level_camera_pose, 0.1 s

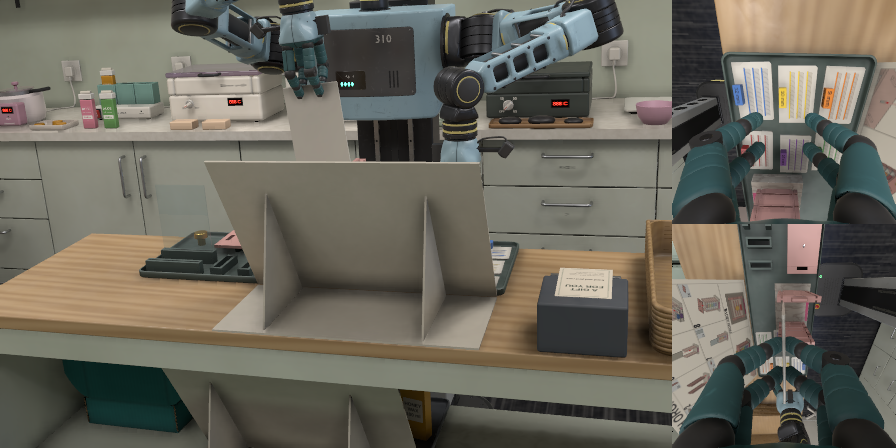R -62 228 1530, 8 100 -1, 30 -2 95, 0, tips 19 -6 130, 19 6 131, -19 6 130, -19 -6 131. L 192 454 1471, 0 100 0, -29 0 -96, 43, tips 19 29 131, 19 -30 131, -19 -29 131, -19 30 131. Base. Camera 555, -2 30 95, 100 7 0
R485557633508600499530498595000t500500500i500500500m500500500r500500500 L548613618500600500471500404043t500500500i500500500m500500500r500500500 B500500500

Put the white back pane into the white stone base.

R486558632505600500529499596001t500526482i500459463m500461465r500540464
